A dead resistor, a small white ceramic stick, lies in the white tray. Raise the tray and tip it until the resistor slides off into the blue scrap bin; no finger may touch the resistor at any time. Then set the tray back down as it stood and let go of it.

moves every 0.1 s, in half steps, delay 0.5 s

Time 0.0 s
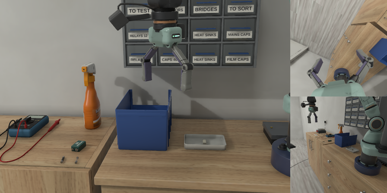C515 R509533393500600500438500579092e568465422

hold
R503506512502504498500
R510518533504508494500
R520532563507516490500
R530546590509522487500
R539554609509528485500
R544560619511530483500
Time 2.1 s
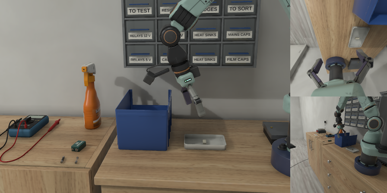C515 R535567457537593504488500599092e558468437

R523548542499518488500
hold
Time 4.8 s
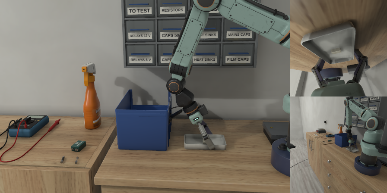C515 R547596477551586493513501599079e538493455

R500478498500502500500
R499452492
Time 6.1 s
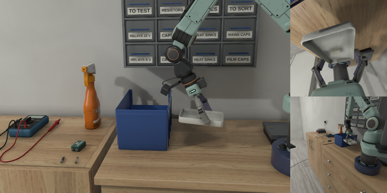C515 R541570466542590487531499595079e556470449

R431454508518538527500
R433462512520538525500
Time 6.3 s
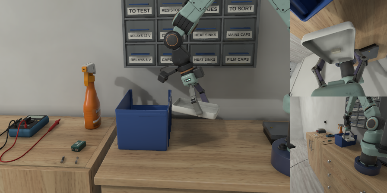C515 R536563463535593485541499591079e561467449

R437468514522540525500
R441474518523540523500
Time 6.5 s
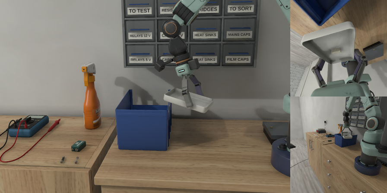C515 R529557462523596486553500585079e565465449

R445480521525540522500
R448488523525540520500
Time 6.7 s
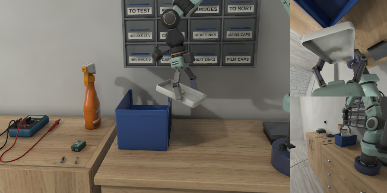C515 R525554462517598488560499580079e567463448

R452496525525540518500
R458502525525540516500
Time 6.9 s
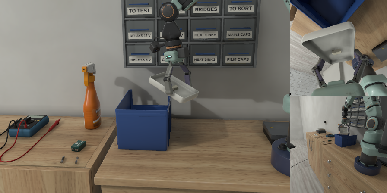C515 R520551463509599492568500573079e568463448

R464508528525538514500
R473510522521530511500
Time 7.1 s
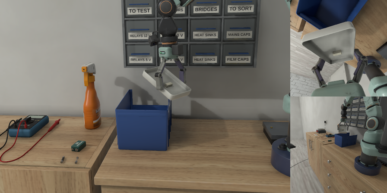C515 R515549465502600498576500565079e568462447

R481508519518524507500
R487506511
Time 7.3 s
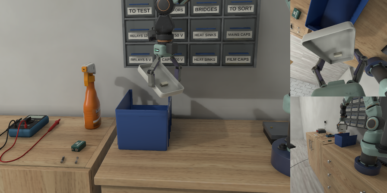C515 R511548467497600505583500556079e567463445

R494502506506508502500
hold
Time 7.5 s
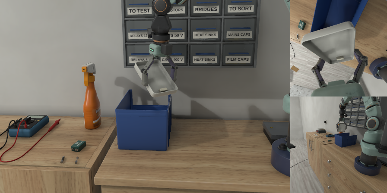C515 R508548469494599512588500547079e566464444

hold
R500500500
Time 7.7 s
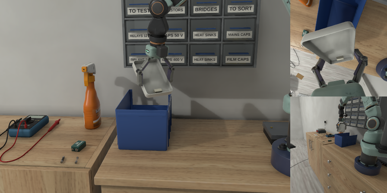C515 R505549471492598520593500538079e564464443

hold
R500502502
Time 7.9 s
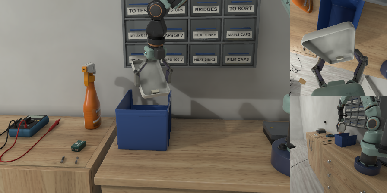C515 R504549471492597522593500536079e563465443

R496504506504506502500
R491510511510512503500
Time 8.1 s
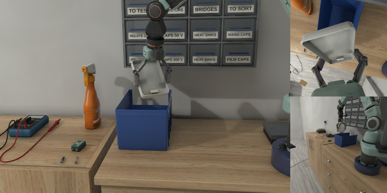C515 R504549472492597522594500535079e563465443

R487516519520522505500
R486522529528528506500
R486526535534532508500
R488528537538532508500
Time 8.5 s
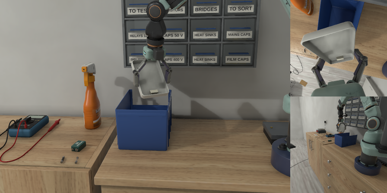C515 R504550472492597522594500535079e563465443

R487528539542528507500
R489526539544524505500
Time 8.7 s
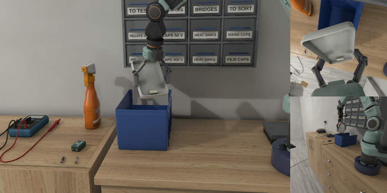C515 R503550473492596525595500531079e562466442

R493524540548520505500
R498522538550518503500
